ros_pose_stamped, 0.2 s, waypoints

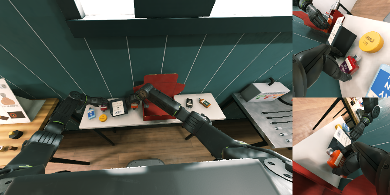R 515 57 898, 24 -7 -97, 3 100 -6, 44, tips 14 10 105, 17 67 105, 3 67 105, -11 67 102, -23 62 92. L 550 309 843, 29 -6 -96, -3 100 -8, 64, tips 13 -1 104, 18 -78 105, 3 -77 105, -10 -78 102, -24 -79 90. Base. Head -4 53. Camera 128 -3 1491, 59 -4 -80, -6 -100 0
right_pose: {position: {x: 0.5147, y: 0.0574, z: 0.8981}, orientation: {x: 0.013, y: 0.992, z: -0.032, w: 0.122}}
right_gripper: {position: 0.0442}
right_thumb: {thumb_x: 0.0137, thumb_y: 0.0102, thumb_z: 0.1047}
right_index: {index_x: 0.0171, index_y: 0.0671, index_z: 0.1053}
right_middle: {middle_x: 0.0029, middle_y: 0.0670, middle_z: 0.1054}
right_ring: {ring_x: -0.0107, ring_y: 0.0667, ring_z: 0.1019}
right_little: {little_x: -0.0232, little_y: 0.0617, little_z: 0.0920}
left_pose: {position: {x: 0.5505, y: 0.3088, z: 0.8432}, orientation: {x: -0.023, y: 0.988, z: -0.035, w: 0.146}}
left_gripper: {position: 0.0640}
left_thumb: {thumb_x: 0.0126, thumb_y: -0.0009, thumb_z: 0.1042}
left_index: {index_x: 0.0176, index_y: -0.0776, index_z: 0.1054}
left_middle: {middle_x: 0.0035, middle_y: -0.0773, middle_z: 0.1053}
left_ring: {ring_x: -0.0104, ring_y: -0.0785, ring_z: 0.1022}
left_little: {little_x: -0.0237, little_y: -0.0791, little_z: 0.0902}
base: {forward: 0.0000, left: 0.0000, turn_left: 0.000}
head: {pan: -0.063, tilt: 0.930}

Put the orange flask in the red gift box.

right_pose: {position: {x: 0.5010, y: 0.0149, z: 0.9245}, orientation: {x: 0.008, y: 0.992, z: -0.032, w: 0.121}}
right_gripper: {position: 0.0292}
right_thumb: {thumb_x: 0.0144, thumb_y: 0.0408, thumb_z: 0.0968}
right_index: {index_x: 0.0168, index_y: 0.0490, index_z: 0.1015}
right_middle: {middle_x: 0.0033, middle_y: 0.0565, middle_z: 0.1028}
right_ring: {ring_x: -0.0105, ring_y: 0.0635, ring_z: 0.1014}
right_little: {little_x: -0.0231, little_y: 0.0616, little_z: 0.0920}
left_pose: {position: {x: 0.5506, y: 0.3087, z: 0.8432}, orientation: {x: -0.023, y: 0.988, z: -0.034, w: 0.146}}
left_gripper: {position: 0.0642}
left_thumb: {thumb_x: 0.0128, thumb_y: -0.0007, thumb_z: 0.1042}
left_index: {index_x: 0.0176, index_y: -0.0778, index_z: 0.1054}
left_middle: {middle_x: 0.0035, middle_y: -0.0775, middle_z: 0.1053}
left_ring: {ring_x: -0.0104, ring_y: -0.0783, ring_z: 0.1022}
left_little: {little_x: -0.0236, little_y: -0.0798, little_z: 0.0900}
base: {forward: 0.0000, left: 0.0001, turn_left: 0.000}
head: {pan: -0.064, tilt: 0.927}
